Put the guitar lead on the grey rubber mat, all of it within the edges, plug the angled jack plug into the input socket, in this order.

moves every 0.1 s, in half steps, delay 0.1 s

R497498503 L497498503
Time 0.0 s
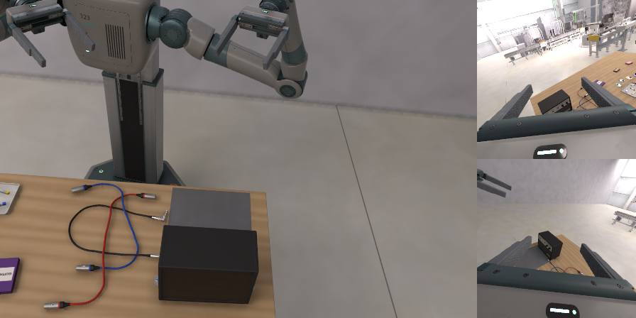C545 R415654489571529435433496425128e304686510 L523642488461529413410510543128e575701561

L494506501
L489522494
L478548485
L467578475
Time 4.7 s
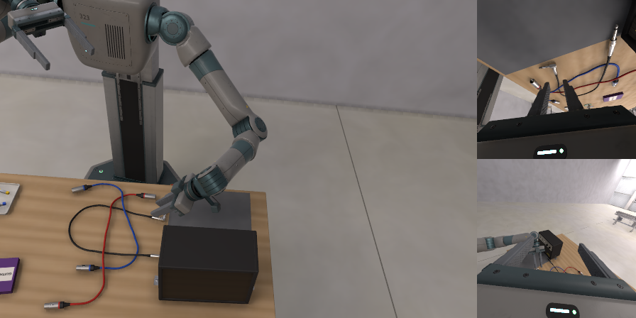C545 R416657488571530437435495424116e305687509 L471773463437577514478500402034e544739531

R547596442501488517500
R550602441501486517492
R550604441501486517500
R550604441501486517491
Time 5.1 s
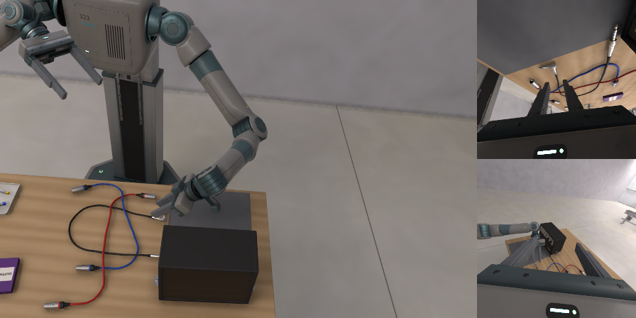C545 R426676476572539443443489419100e310701509 L471773463437577514478500402034e544739531

R549604442501486517500
R550602441501486517492
R550604441500486515500e530534498
R550604441500484515492e533530496
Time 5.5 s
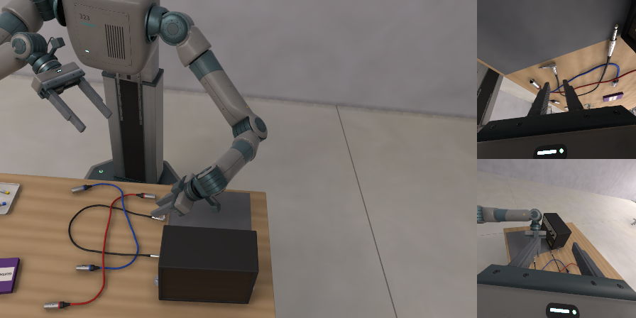C545 R435694465573547450451484414083e316708509 L471773463437577514478500402034e544739531

R549604443500484515500e535526496
R548604444502484514491 Le492506497
R549604443502484514500
R549604443502484514492
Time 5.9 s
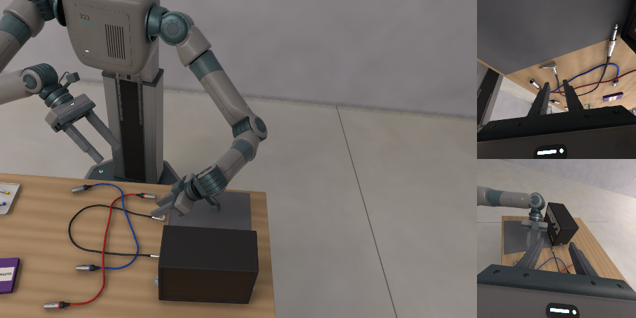C545 R443710456573553457460481410066e321712508 L471773463437577514478500402034e544739531

R550604445500484515500
R549604448500484515492
R549606448500484515500
R549606448501484513491
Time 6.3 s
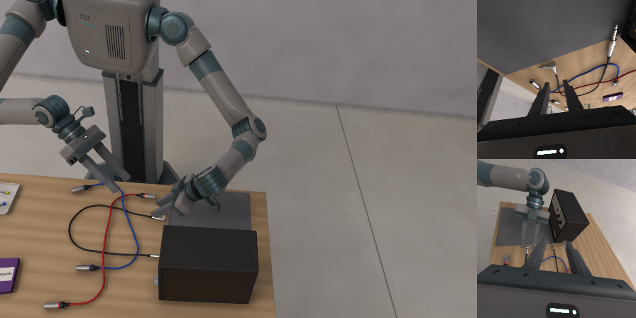C545 R453732445571561466473478406050e333715506 L471773463437577514478500402034e544739531

R550606450501484513500
R549606452501484513494
R550608454499484513500
R549608457500486511500
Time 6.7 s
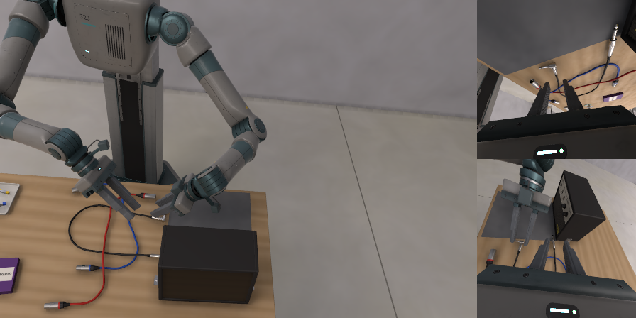C545 R462751436569567474485478404035e348717504 L471773463437577514478500402034e544739531

R549610461500490509500
R546604465500494504497
R538586472499496503500
R527562482
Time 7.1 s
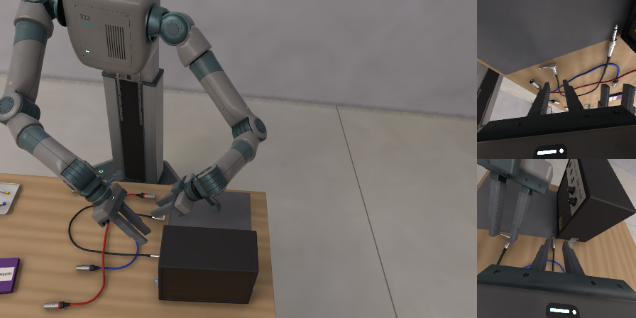C545 R470768430568570478491478403032e361719505 L471773463437577514478500402034e544739531

R514532492
hold
hold
R499496503
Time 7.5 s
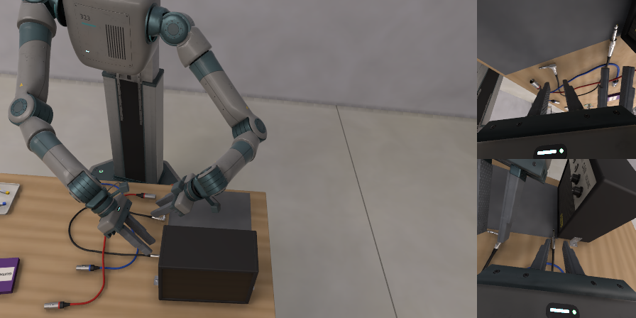C545 R473774428568570478492478403032e370721507 L471773463437577514478500402034e544739531

hold
R501498502500500500496 L499498503500500500497
R503504503 L497506503500498500500
R505514502499498498493 L495516504500496500493
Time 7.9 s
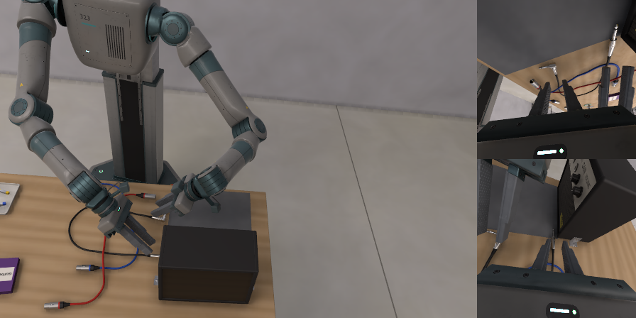C545 R473775428568570478492478403028e371720507 L471774463437577514478500402031e544739532

R510526502498496496500 L489532505500494500500
R513534501500496496500 L487542506500494500500
R514534503 L487544506499494498500
R512526503499498498500 L489536505
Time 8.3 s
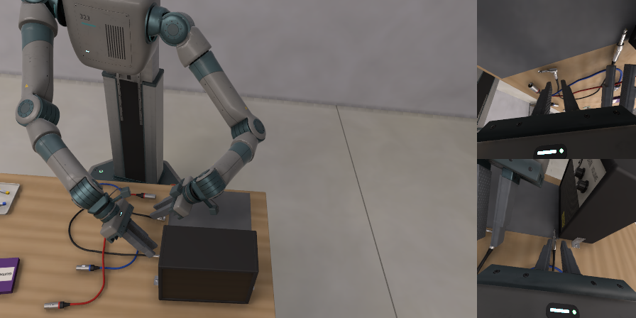C545 R476780427570569480494478403022e377722508 L470780464437577512482500402024e543742534

R505516502 L491524504
R503508501 L493514503
R499504503 L495506502
hold
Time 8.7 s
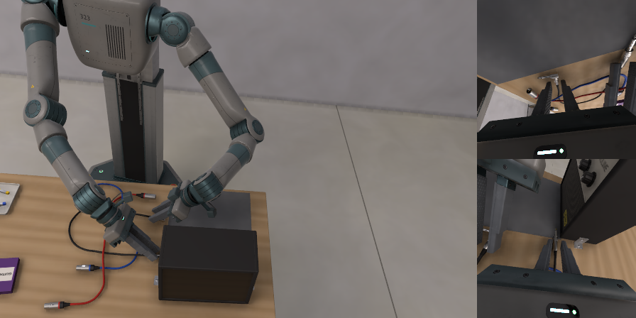C545 R477783427570568480494477403022e380722509 L469784464437577511482500402024e542743535

hold
R498496505500500500478 L498496501500500500476
hold
hold
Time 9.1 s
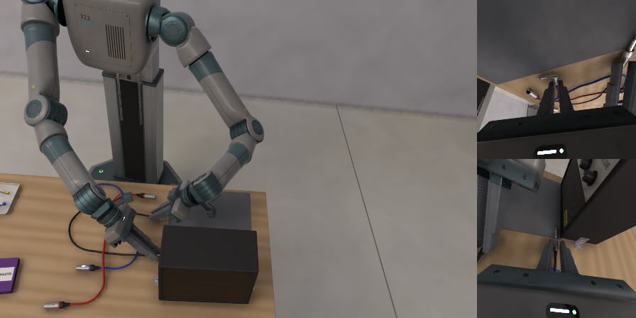C545 R477783427570568480494478403011e380722509 L468784464437577511482500402011e542744535

L499498503
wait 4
R496494506
R495492509
hold
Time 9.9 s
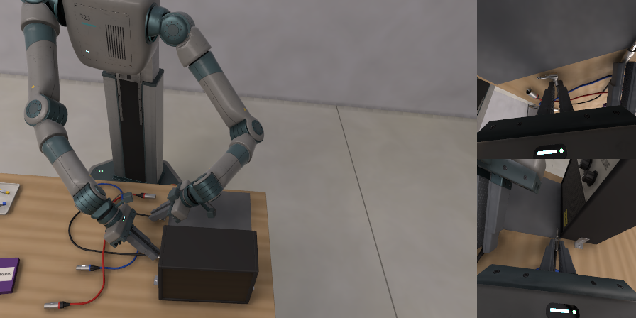C545 R477783427570568480494478403011e380722509 L468784464437577512482500402011e542744535

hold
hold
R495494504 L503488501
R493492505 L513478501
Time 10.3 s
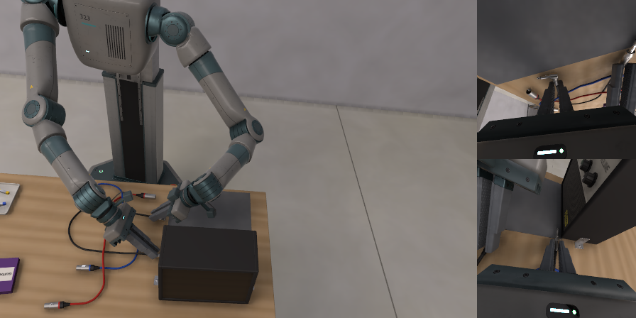C545 R476783428570568480494478403011e379722509 L468784464437577512482500402011e542744535

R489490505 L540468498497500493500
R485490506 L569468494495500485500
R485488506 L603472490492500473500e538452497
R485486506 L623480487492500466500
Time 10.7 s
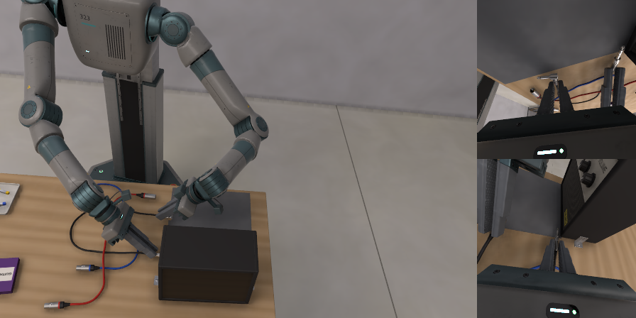C545 R475782428570568480494477403011e377723509 L476780463441580510483499402012e546740535

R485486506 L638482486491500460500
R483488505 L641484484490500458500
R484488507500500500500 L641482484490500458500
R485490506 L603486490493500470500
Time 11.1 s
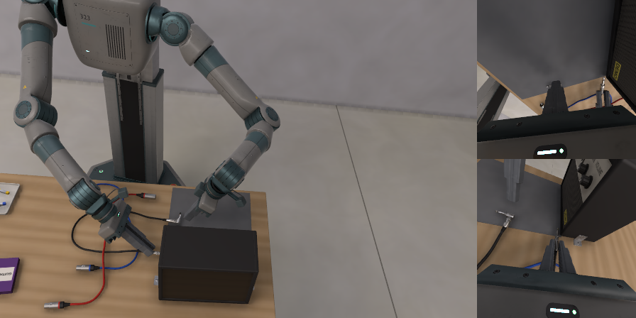C545 R472780428570568480494478403011e372723508 L503777459464593505482498402000e556727536

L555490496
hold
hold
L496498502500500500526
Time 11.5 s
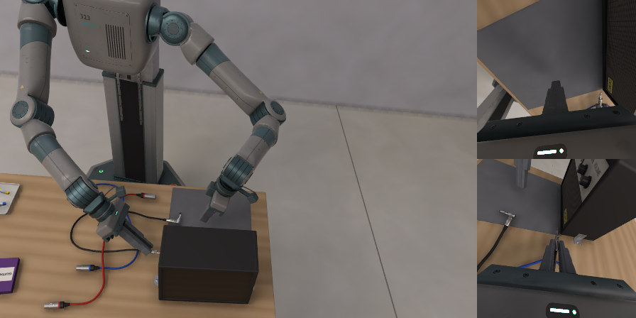C545 R471780429570568480494478403011e370724508 L510776459470595504482498402000e558724536

L483498505500498504500
L466498506502498510528
L434502509504496520500
L409502511507494530529
L392504512507492536500
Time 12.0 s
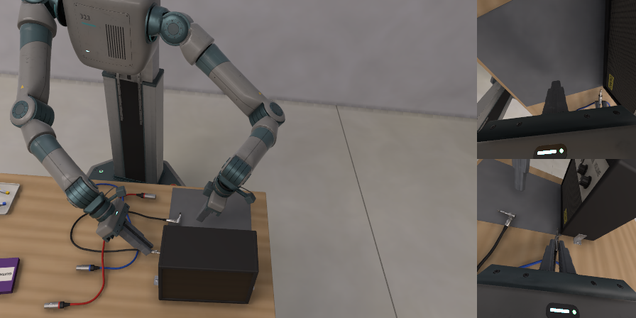C545 R472779429570568480494478403011e370724508 L505776459465594504483498401000e557726536

L389504511507492536505
L404514511507492530500
L423524510503494523496
L451530508502496514500
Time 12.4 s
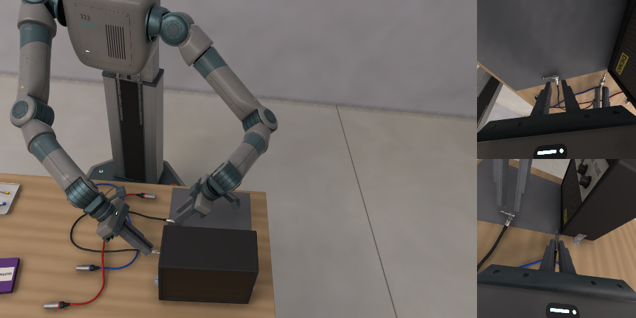C545 R472779429570568480494478403011e370724508 L487778461447584506488500401027e552733536

L472532506
L486524504
L493516503
L496508502
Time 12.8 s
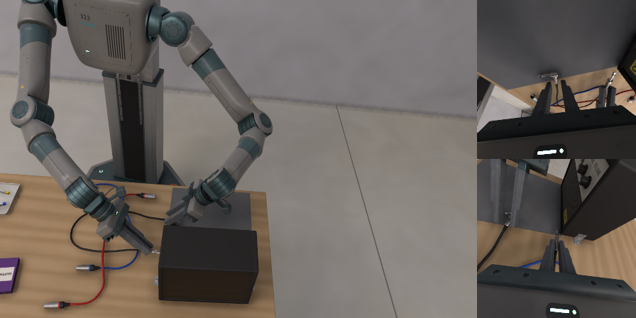C545 R472779429570568480494478403011e370724508 L481784461441581506490500401024e549738537

hold
hold
hold
L499496503500500500476
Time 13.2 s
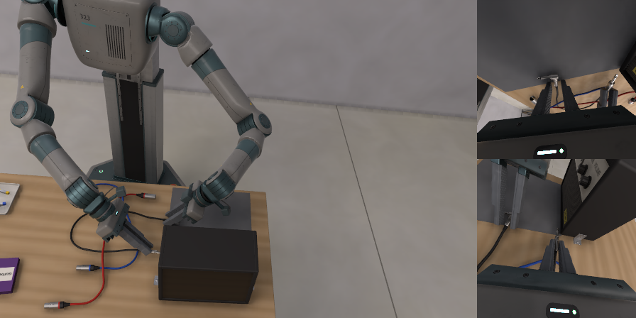C545 R472779429570568480494478403011e370724508 L480784461441581506490500401024e548739537

hold
hold
hold
L499496503
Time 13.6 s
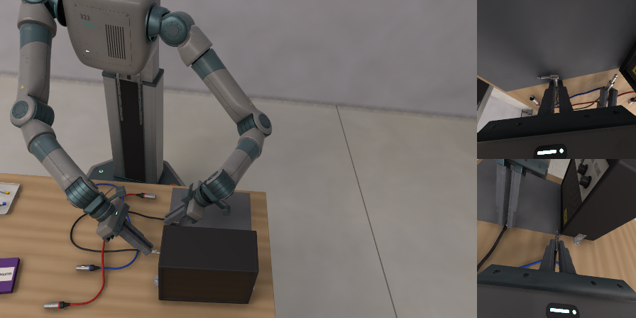C545 R472779429570568480494478403011e370724508 L481784461441581506490500401010e548739537

R497496503 L503490503e496502495
R495496504 L512480501499500498500e500496496
R493496503500502500500 L534470498499500492500e510482493
R491496504 L561466495496502482500
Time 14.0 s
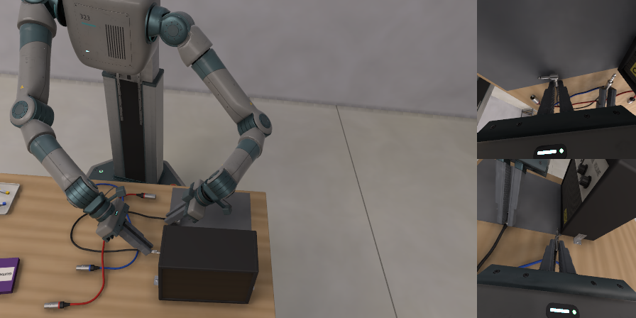C545 R471779429570568480494478403011e370724508 L483782461442581506490500401011e549738537

R490496502500504500500 L594470490494504472500
R490496502500504500500 L614478487492504462500
R490496502500506500500 L629482485492504458500
R488496503500508500500 L633482485491504454500
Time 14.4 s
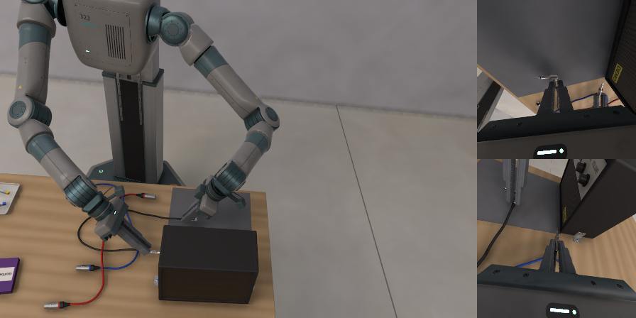C545 R470779428569569479492478403011e368724508 L498778459456590504488498401011e554731537

R482496504500514500500 L633478485491504454500
R477494501500520500500 L631476486491504454500
R469496503499530498500 L623472487490504456500
R464494503498536496500 L613468490490504458500e517464499
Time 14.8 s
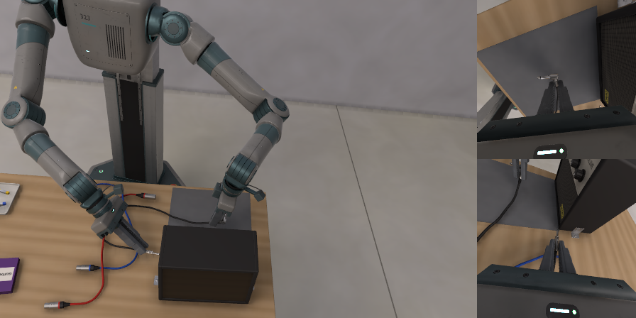C545 R467779428566569470481478404011e361726508 L524775456485599499484497401011e561718537

R460496504498542496500 L601460491491504460500
R460494504498546496500 L591454493492504462500
R462496508500550496500 L578446494494504466500
R465498509500554496500 L567440494494504467500
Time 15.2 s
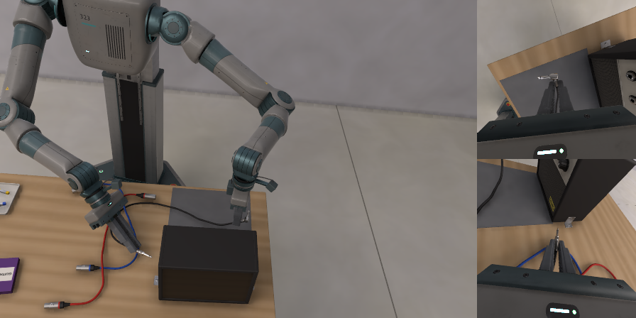C545 R460779429558567454456478413011e352731511 L541768454507600495481496402011e564712538

R466498508500558496500 L556434497495504469500
R471498508501560497500 L545428498494502472500
R477498512501558497500e542538527 L533428501494502476500
R482498514501556497500e531484491 L523432503496502480500e504470489
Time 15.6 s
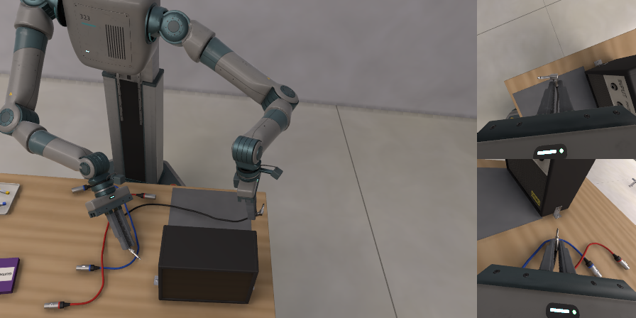C545 R455779430540567437429480433011e355740517 L549756453523597491479496402011e565707537

R485500515501556497500e524430455 L517432504496502482500e504466489
R482500514501560497500e534402439 L516426502496502480500e505458487
R477504517502566495500e558414453 L516420502497502477500e504458485
R478504520504566494500e576442473 L519416503497502477500e503456486
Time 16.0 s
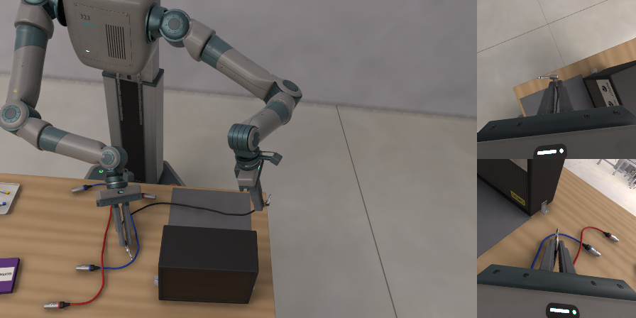C545 R452780432517566427409482462011e360728509 L553744453535593488477497403011e567699536

R481506521504560494500e577470492 L519414505497502477500e501458487
R486510519505544496500e562488501 L518414505495502478500e501460488
R491514515503528497500e541498504 L515420504496502480500e500464489
R496514511e522496501 L511436504497502484500e500474489
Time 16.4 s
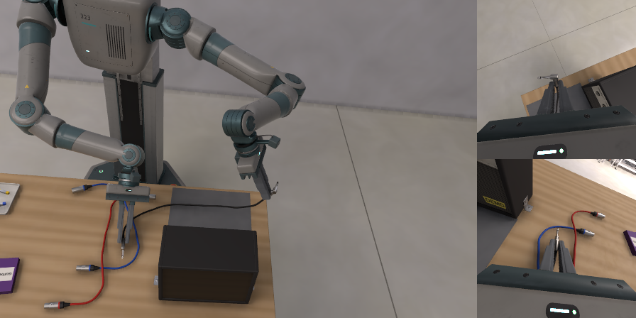C545 R450781435499567426402485488011e369725508 L556732454545588486475497403011e567693534

R496510506e510494498 L508454503499502487500e497484493
Re505492498
hold
R500498504
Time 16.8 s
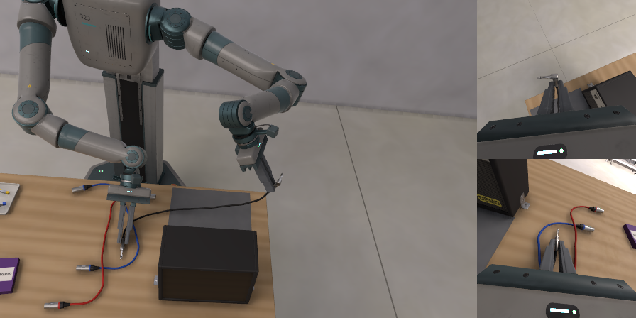C545 R450783436496568426401486492011e371724508 L557724454551585485474498403011e567689533

hold
R499498503
hold
hold
L496496502
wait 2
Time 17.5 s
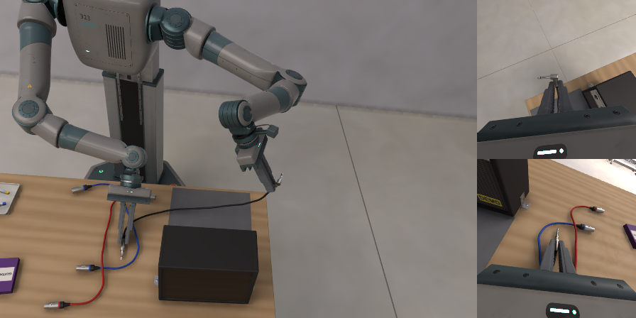C545 R450783436497568426401486491011e371724508 L557724454551585485474498403011e567689533

hold
R499498503499500498515
hold
hold
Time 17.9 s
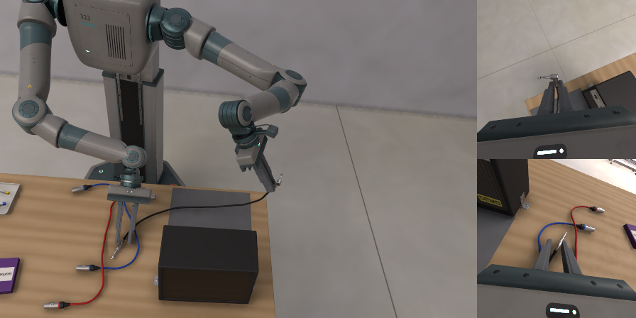C545 R450783436497568426401486492026e371724508 L557724454551585485474498403011e567689533

hold
R497490503500500500505 L495490502
R495474509e498472486 L488476503499502498500e498482496
R491458510500498500507e487450475 L481458502497506497500e498464496
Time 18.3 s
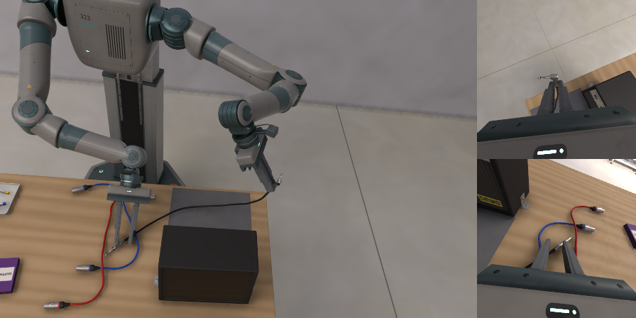C545 R450783436497568426401486492031e371724508 L557724454551585485474498403011e567689533

R483450512499492498500e468432468 L473440503496510495500e502446495
R477450512499486498500e452436471 L467430504496512495500e499438492
R473450512500482496507e437446475 L464424503498512495500e496434491
R472454510500476496500 L464422503498512495500e494434492
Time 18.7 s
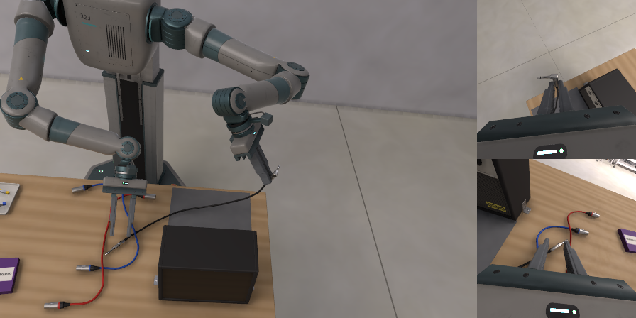C545 R447775438502567426402487486045e365714503 L552714453552583480468497405011e567682532

R468456507500472496500 L466422502498512495500e492432491
R466456506499468494507 L464420503498514495500e493434494
R464452507499466494500 L462414503497514493500e488428492
R460448509499462492507 L456406504497516493500e486424493
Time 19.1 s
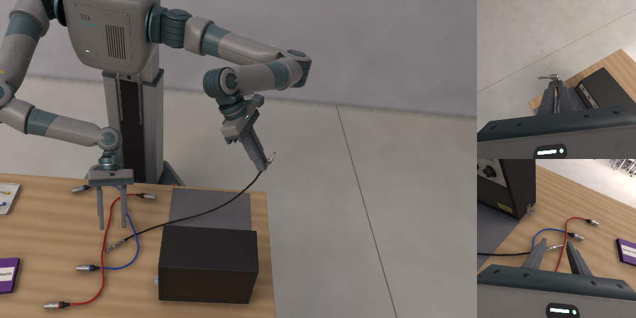C545 R442768439516567427405490470052e351707501 L547701453553581475461497408011e567670531

R456444510499460492500 L451396504494516492500e481418491
R453440512498456490507 L449390503494518492500e477414493
R451438513498454490500 L446384502496518491500e473412492
R449436514498452490507 L446384502496518491500e471416493
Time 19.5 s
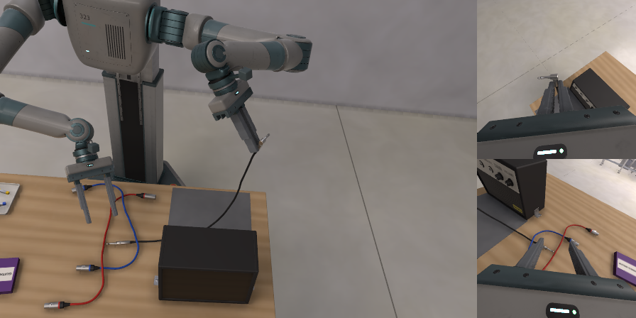C545 R435758440536565433415494448066e331699502 L539684453554577467452496413011e564656530

R447436514499452492500 L446382502496518491500e468414497
R448436516499452492507 L446384502494520492500e467418499
R448436516500454491500 L446384502494520492500e464410507
R452438519500454489507 L447386504494518492500e461404515
